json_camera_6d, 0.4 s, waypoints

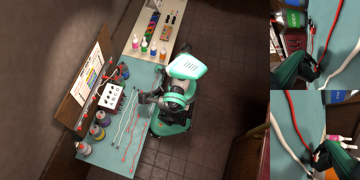R 285 -254 2173, 26 -29 92, -94 -28 17, 11, tips 15 28 124, 15 65 125, 6 43 74, -10 41 66, -21 39 60. L 141 134 1986, -21 92 34, 95 28 -17, 10, tips 15 -27 124, 16 -61 126, 6 -44 74, -10 -40 66, -21 -40 60. Base. Camera 1857, -4 -45 -89
{"right": {"position": [0.285, -0.254, 2.173], "rotation": [-0.207, 0.916, 0.342, -0.944, -0.279, 0.174], "gripper": 0.011, "thumb": [0.015, 0.028, 0.124], "index": [0.015, 0.065, 0.125], "middle": [0.006, 0.043, 0.074], "ring": [-0.010, 0.041, 0.066], "little": [-0.021, 0.039, 0.060]}, "left": {"position": [0.141, 0.134, 1.986], "rotation": [0.251, -0.289, 0.924, 0.945, 0.278, -0.170], "gripper": 0.010, "thumb": [0.015, -0.027, 0.124], "index": [0.016, -0.061, 0.126], "middle": [0.006, -0.044, 0.074], "ring": [-0.010, -0.040, 0.066], "little": [-0.021, -0.040, 0.060]}, "base": [0.000, 0.000, 0.000]}

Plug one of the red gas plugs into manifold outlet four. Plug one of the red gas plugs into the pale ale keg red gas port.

{"right": {"position": [0.280, -0.257, 2.159], "rotation": [-0.237, 0.918, 0.318, -0.938, -0.301, 0.171], "gripper": 0.000, "thumb": [0.015, 0.037, 0.122], "index": [0.016, 0.055, 0.123], "middle": [0.006, 0.044, 0.074], "ring": [-0.010, 0.041, 0.065], "little": [-0.021, 0.040, 0.059]}, "left": {"position": [0.141, 0.121, 1.974], "rotation": [0.251, -0.289, 0.924, 0.945, 0.278, -0.170], "gripper": 0.000, "thumb": [0.017, -0.048, 0.117], "index": [0.019, -0.040, 0.117], "middle": [0.006, -0.044, 0.072], "ring": [-0.010, -0.040, 0.064], "little": [-0.021, -0.040, 0.058]}, "base": [0.000, 0.000, 0.000]}
